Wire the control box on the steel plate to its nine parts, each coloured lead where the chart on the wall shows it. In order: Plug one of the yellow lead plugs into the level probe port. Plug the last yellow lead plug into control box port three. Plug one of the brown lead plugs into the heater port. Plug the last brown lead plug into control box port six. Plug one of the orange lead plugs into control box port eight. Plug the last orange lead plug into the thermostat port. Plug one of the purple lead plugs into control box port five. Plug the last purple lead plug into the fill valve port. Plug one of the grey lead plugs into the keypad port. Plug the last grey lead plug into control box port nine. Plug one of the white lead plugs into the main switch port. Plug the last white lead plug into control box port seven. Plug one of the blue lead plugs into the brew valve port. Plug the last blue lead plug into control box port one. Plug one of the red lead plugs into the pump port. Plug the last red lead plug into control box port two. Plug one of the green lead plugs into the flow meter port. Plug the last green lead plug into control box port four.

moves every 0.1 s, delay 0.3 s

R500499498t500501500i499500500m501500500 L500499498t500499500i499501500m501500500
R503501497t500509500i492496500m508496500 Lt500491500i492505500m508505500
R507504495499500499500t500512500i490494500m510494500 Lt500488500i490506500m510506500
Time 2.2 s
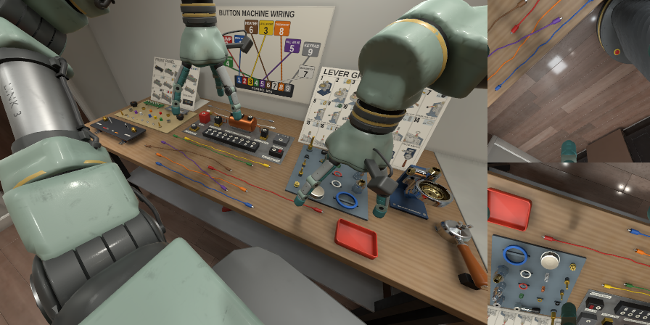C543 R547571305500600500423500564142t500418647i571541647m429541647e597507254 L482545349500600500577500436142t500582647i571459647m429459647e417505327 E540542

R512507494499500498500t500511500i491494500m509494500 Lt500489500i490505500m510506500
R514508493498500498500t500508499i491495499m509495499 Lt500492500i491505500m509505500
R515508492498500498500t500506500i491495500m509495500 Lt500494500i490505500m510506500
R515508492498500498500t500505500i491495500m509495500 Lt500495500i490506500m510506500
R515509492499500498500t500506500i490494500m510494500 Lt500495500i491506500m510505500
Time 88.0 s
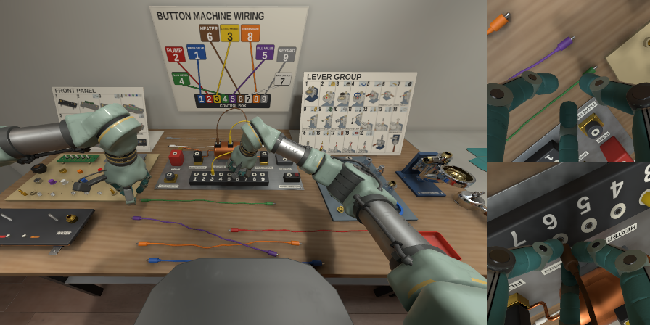C543 R495624371475592530441461571008t500486645i509506645m491507645e569584317 L420603327471596503405471510023t500520647i517490646m483490646e376544289 E500542

R501508499t500507497i486495492
hold
hold
hold
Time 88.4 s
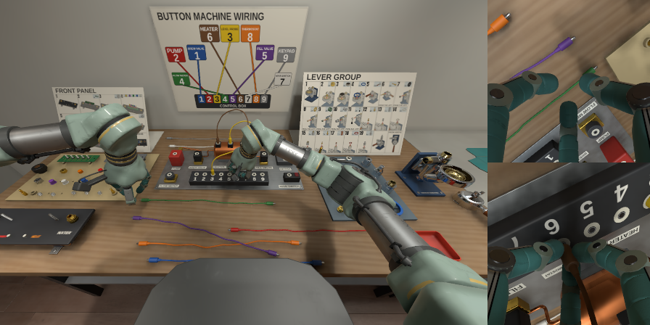C543 R495625371474592530441460571008t500486645i508507645m491508645e569585317 L420603327471596503405471510023t500520647i517490646m483490646e376544289 E500542

hold
Ri488493493m513490491
hold
hold
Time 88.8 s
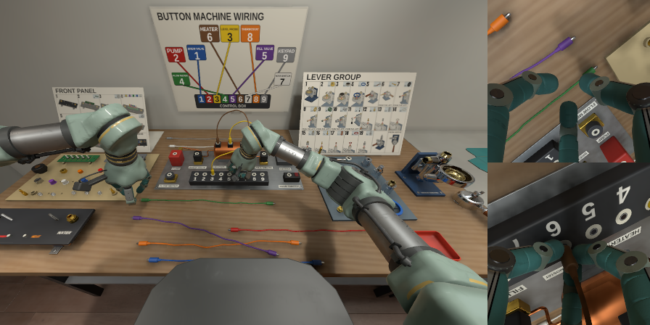C543 R495626371474592530441460571008t500487645i507508644m492509644e569586317 L420603327471596503405471510023t500520647i517490646m483490646e376544289 E500542

hold
R500504501497500498500t500509496i486491491m516488489
R499504502495500496500t500515492i479486484m522484482
R499504503492500494500t500516491i478485483m523483481
R498504503492501494500
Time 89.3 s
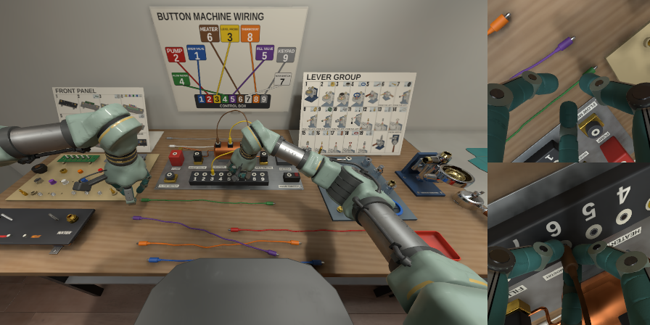C543 R495626371474592530441460571008t500486645i507508644m492509644e569585317 L420603327471596503405471510023t500520647i517490646m483490646e376544290 E500542

R499506503
R499508502497500498500
R500510501t500520489i480485483m520485484
R500512501
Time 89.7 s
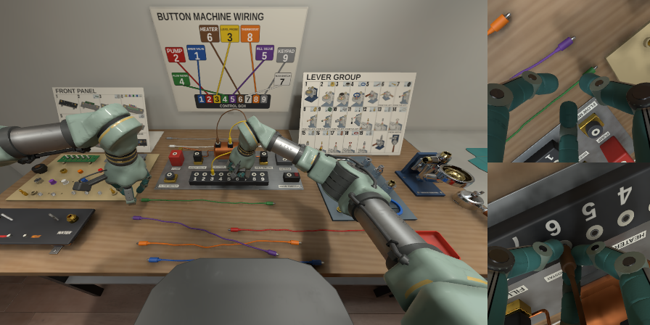C543 R495626372479595524440468573006t500486645i506507643m494507643e565582319 L419603327471596503405471510023t500520647i517490646m483490646e376544290 E500542

hold
hold
hold
R500504501
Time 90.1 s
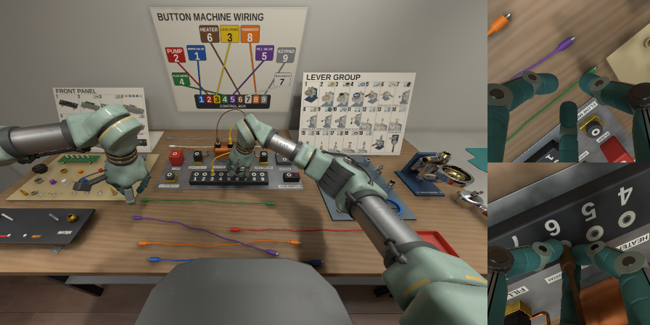C543 R495626372481596521439471574005t500486644i506506643m494507643e563581320 L419603327471596503405471510023t500520647i517490646m483490646e376544290 E500542

R500497501
R500496501
hold
hold
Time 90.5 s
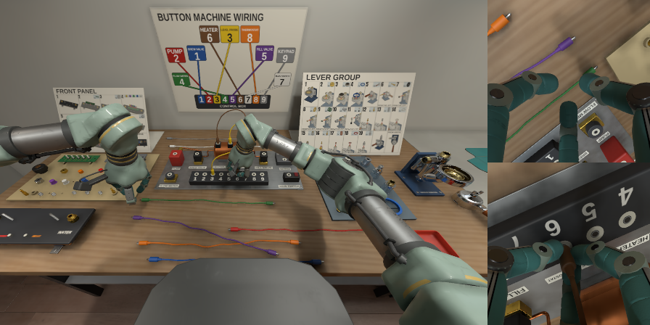C543 R495626372481596521439472574005t500486644i506507643m494507643e563581320 L419603328471596503405471510023t500520647i517490646m483490646e376544290 E500542

hold
Rt500518490i482487485m518487486
Rt500510495i492493494m508493494
Rt500499500i506501501m495501501
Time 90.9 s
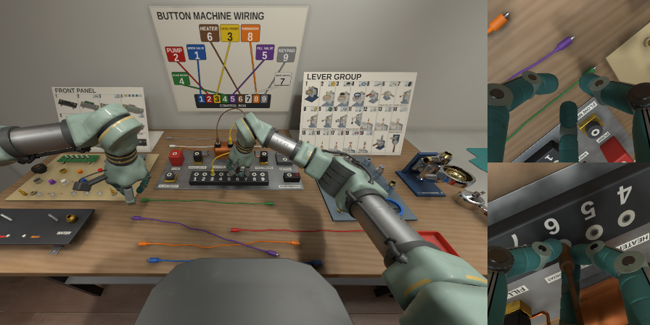C543 R495626371481596520439472574006t500485645i506506643m493506643e563580319 L420603327471596503405471510023t500520647i517490646m483490646e376544289 E500542

Rt500496501i511504503m490504503
Ri512505503m489504503
Rt500497502i508504503m491503503
R502498498502499501500i503502501m497501501
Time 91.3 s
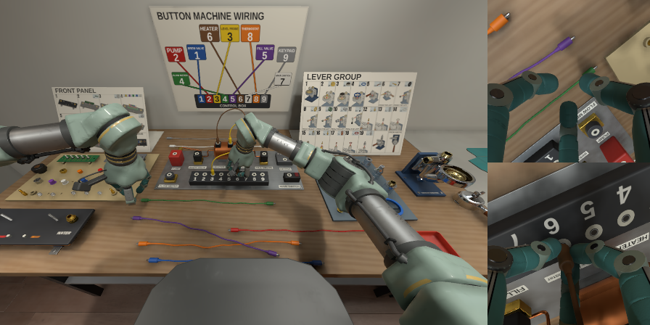C543 R495626372481596521439472574008t500483645i507506644m492506644e563580319 L420603327471596503405471510023t500520647i517490646m483490646e376544289 E500542

R503498497505496504500
R504498496507493506500t500498501i499500500m501500500
R505498496508491507500
R505497496508491507500
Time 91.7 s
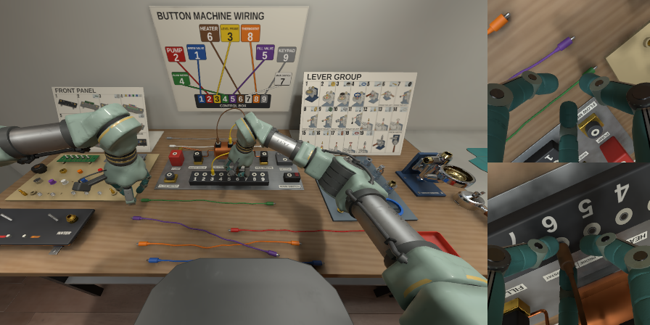C543 R495625372481596521439471574024t500481646i518510647m482510647e563580319 L420603327471596503405471510023t500520647i517490646m483490646e376544289 E500542

R504497496507492506500
R503498497505495504500
R502498498503497502500
hold
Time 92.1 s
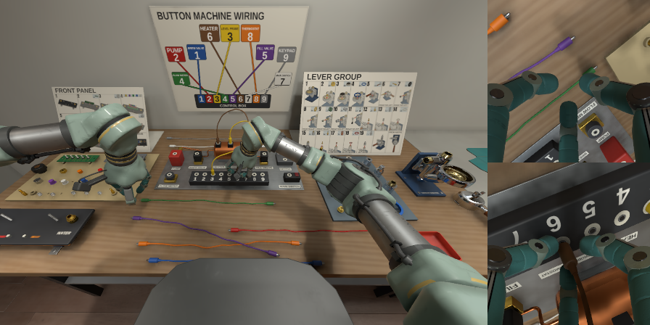C543 R496625371473592527435462566023t500481647i517510647m483510647e570584317 L420603327471596503405471510023t500520647i517490646m483490646e376544289 E500542

hold
hold
Rt500505500i496497500m504498500
Rt500506500i495497500
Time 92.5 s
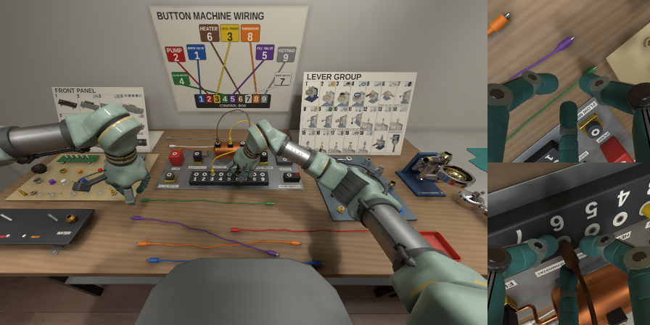C543 R496624371468590530434456561024t500480647i517510647m483510647e573586316 L420603327471596503405471510023t500520647i517490646m483490646e376544289 E500542

Rt500507500m505497500
Rt500504498i496498498m503498498
Rt500509495i489493494m511493494
Rt500510495i488493494m512493494
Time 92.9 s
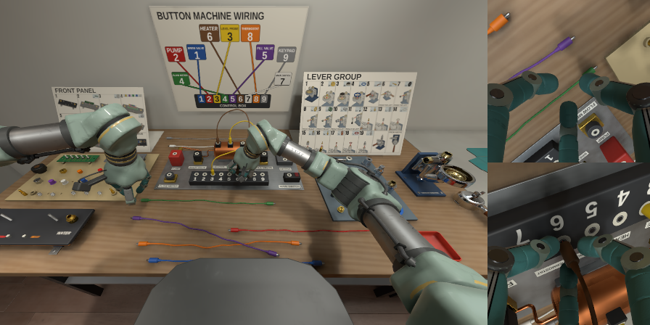C543 R496624371468590530434456561018t500483647i514508647m485509647e573586316 L420603327471596503405471510023t500520647i517490646m483490646e376544289 E500542

Rt500511495i487493493m514493493
Rt500514493i483491489m518491489
Ri483491490m517491490
Rt500512494i485492491m515492491
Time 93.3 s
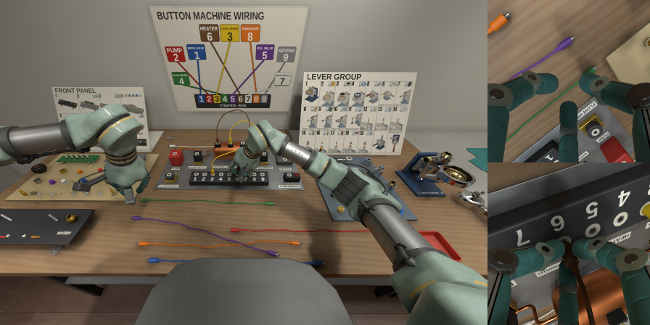C543 R496624371468590530434457561009t500487646i511506646m488506646e573586316 L420603327471596503405471510023t500520647i517490646m483490646e376544289 E500542

Rt500511495i486493492m514493492
Rt500510495i487494492
Ri487494493m513494493
Rt500509495i488495493m512494493
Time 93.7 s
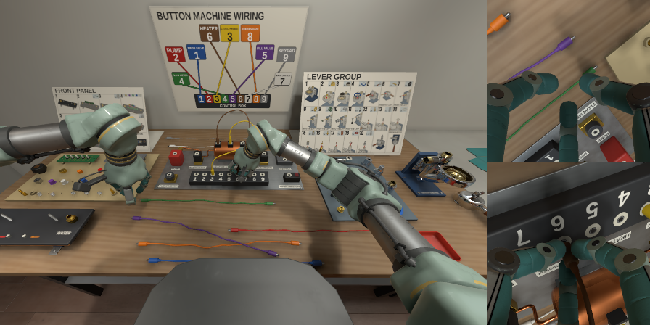C543 R496624371468590530434457561008t500488646i510505646m489506646e573586316 L420603327471596503405471510023t500520647i517490646m483490646e376544289 E500542

Rt500509496i489495494
R501499499500500500500t500508496m511495494
R500501500499500499500
R500502500499500498500
R500505500
R500507499
R500508499
R500510499t500508496i488494493m512493493
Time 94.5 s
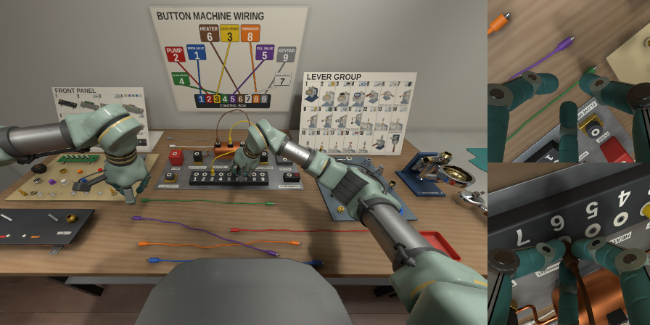C543 R496624371469591529433458561009t500488646i510506646m489506646e572586316 L420603327471596503405471510023t500520647i517490646m483490646e376544289 E500542

R501511499t500508496i487492492m514492492
R501511499t500509496i486491491m515491491
Rt500510496i484490490m517489489
Rt500510495i483489489m518488488
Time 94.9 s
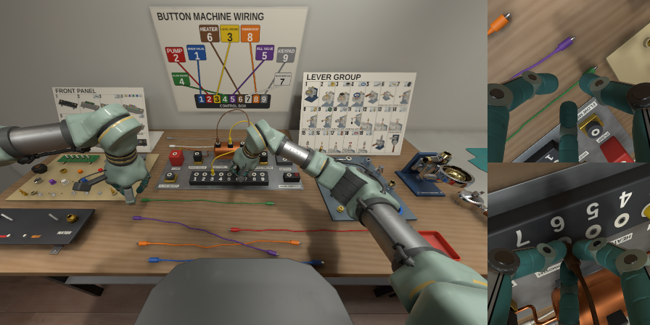C543 R496625371470591529433458561008t500489645i510507646m489507646e571586317 L419603327471596503405471510023t500520647i517490646m483490646e376544289 E500542

hold
Rm518489489
Rm518489488
Ri482488489m519488488
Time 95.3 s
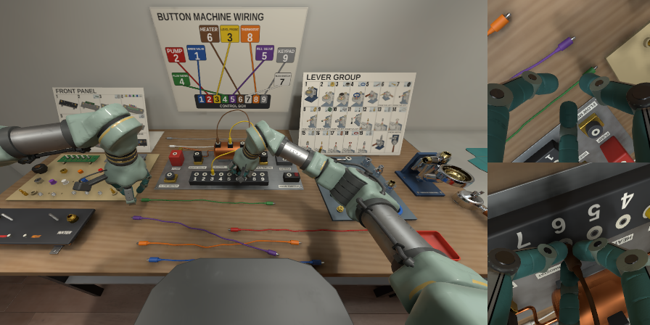C543 R496626371469591529433458561008t500490644i510507645m489507646e571586317 L419603327471596503405471510023t500520647i517490646m483490646e376544290 E500542

R500508499499500499500
R500507499499500498500
R500508499
R500510499
R501511498
R502509498500500499500
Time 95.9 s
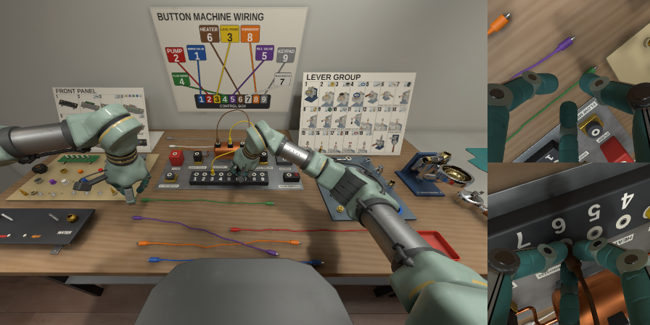C543 R496625371470591529433458561008t500490644i510507645m489507646e571586317 L419603327471596503405471510023t500520647i517490646m483490646e376544290 E500542

R502508499
hold
R501508500t500509496i481489488m520489487
R501508501
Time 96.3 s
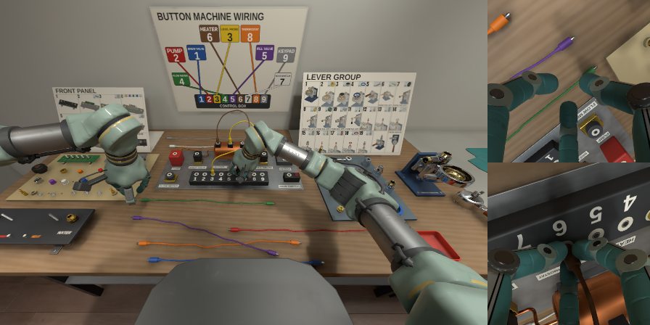C543 R496626371471591529432459561007t500490644i510507645m489507646e571586317 L419603327471596503405471510023t500520647i517490646m483490646e376544290 E500542

R500508501
R499508501
R499508500
R499508499
Rt500512494i482489488m518489488
R500508498
R500508499
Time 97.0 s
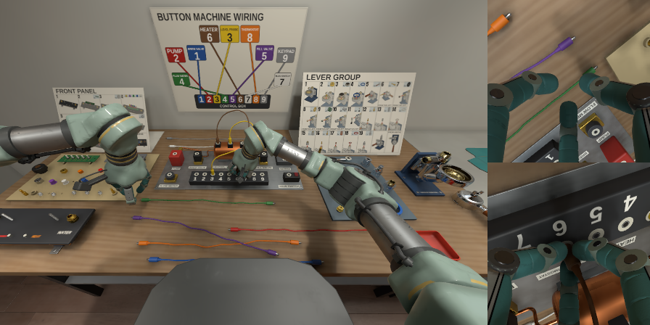C543 R495626372471591529432459561007t500490644i510507645m489507646e570586317 L419603327471596503405471510023t500520647i517490646m483490646e376544290 E500542

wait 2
R500504500
R500500500
R500498500
R500496500t500510495i486492491m515492491
R500496500t500504498i495497497m505497497
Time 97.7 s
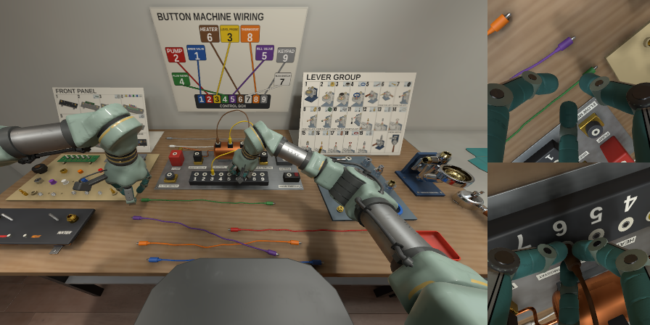C543 R496626371471591529432459561007t500490644i510507645m489507646e571586317 L419603327471596503405471510023t500520647i517490646m483490646e376544290 E500542

Rt500500499i500501500m500501500
Rt500499499i501502500m498502500
Rt500498499i502503500m498503500
Ri502503500m497502500
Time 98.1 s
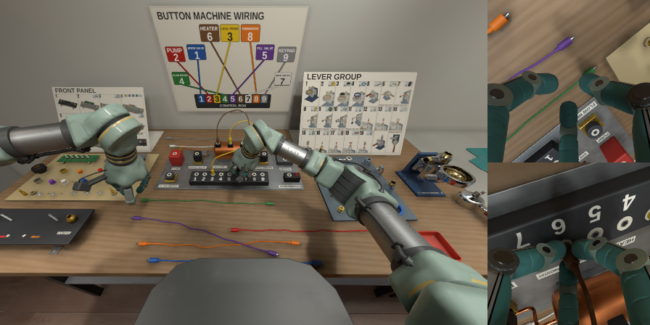C543 R496626371472592528432460561009t500488645i511506646m488506646e571585316 L419603327471596503405471510023t500520647i517490646m483490646e376544289 E500542

Rt500499499m498501500
hold
R501498499i501500500
R501494498
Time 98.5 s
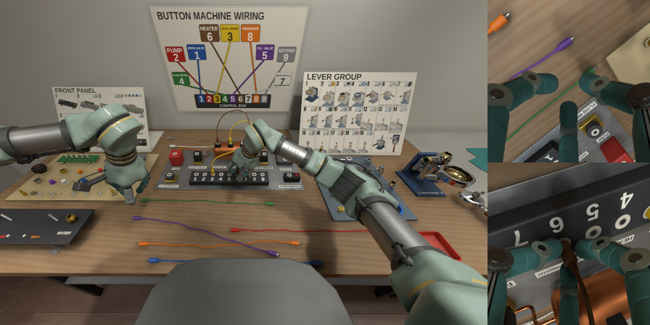C543 R496625371472591529432460561016t500485645i513509646m485509646e571585317 L420603327471596503405471510023t500520647i517490646m483490646e376544289 E500542

R501488498 L501499499
R503476497 L500502499
R506467495500500499500t500498501i502501500m499501500 L499506499
R514463488497497495500t500497502 L498509499
R521465480493493489500t500497502i502501501m498501501 L498510499
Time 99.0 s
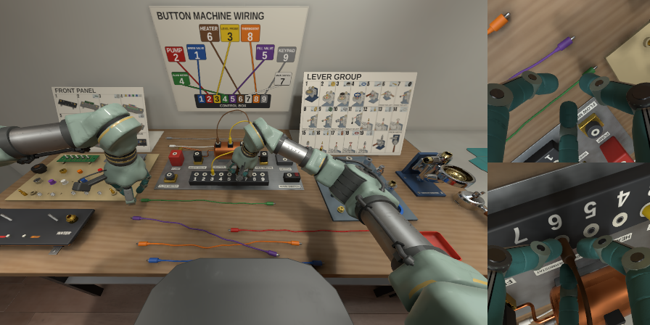C543 R496622371472591529432460561017t500484644i514509646m485509646e571583317 L420603327471596503405471510023t500520647i517490646m483490646e376544289 E500542

R525470471490489485500i502500501 L498510499
R526474464490488483500t500498501 L499510499
R523482453490488483500i501500500 L499511499
R520487443490489484500 L499511499
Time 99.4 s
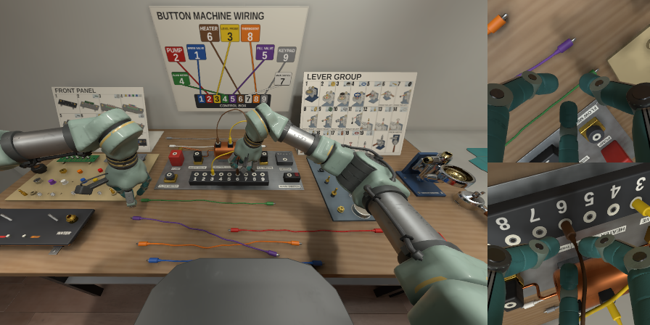C543 R500613367477594524427466559022t500482646i516510646m484510646e573576319 L419606327471596503405471510023t500520647i517490646m483490646e376546289 E500542

R517493436490490485500 L498510499
R516496433491490486500 L498510499
R514498432491490486500 L498510499
R513499432491490486500 L498510499
